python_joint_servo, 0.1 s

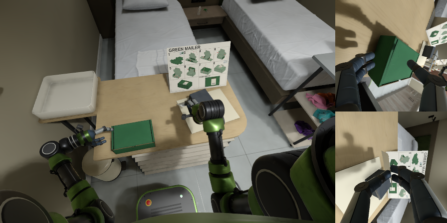R joints 1 -9 130 4 -102 -8, 525 -198 203, 84 15 -52, 52 7 85, 0, tips 0 -7 144, 12 5 147, -12 6 146. L joints 35 -2 95 84 -100 87, 476 252 103, 34 -60 -73, 26 -68 68, 71, tips 0 45 146, 12 -44 147, -12 -44 146. Torso joints 693. Base. Head -10 58. Camera 100 -11 864, 52 -9 -85, -17 -98 0
right.servo_j([0.018, -0.155, 2.261, 0.076, -1.789, -0.145])
right.gripper.move(0.000)
right.move_thumb(0.000, -0.007, 0.144)
right.move_index(0.012, 0.005, 0.147)
right.move_middle(-0.012, 0.006, 0.146)
left.servo_j([0.616, -0.038, 1.658, 1.461, -1.745, 1.519])
left.gripper.move(0.071)
left.move_thumb(0.000, 0.045, 0.146)
left.move_index(0.012, -0.044, 0.147)
left.move_middle(-0.012, -0.044, 0.146)
torso.move(0.693)
base.move(0.000, 0.000, 0.000)
head.move(-0.175, 1.014)

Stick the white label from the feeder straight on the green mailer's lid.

right.servo_j([-0.279, -0.150, 2.256, -0.043, -1.798, 0.140])
right.move_thumb(0.000, 0.000, 0.141)
right.move_index(0.012, -0.003, 0.143)
right.move_middle(-0.012, -0.002, 0.143)
left.servo_j([0.591, 0.001, 1.667, 1.479, -1.656, 1.759])
left.move_index(0.012, -0.044, 0.146)
left.move_middle(-0.012, -0.044, 0.147)
head.move(-0.173, 1.014)
